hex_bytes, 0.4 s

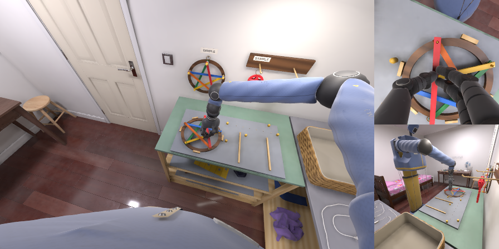R 144 803 549, 0 100 -1, -100 0 -5, 0, tips 0 -10 176, 15 7 178, -15 7 178. Base. Camera 886, 0 78 62, 100 0 0

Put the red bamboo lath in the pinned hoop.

7F780784F800800800FFF8008267E68007E77E68007E67E6800800800
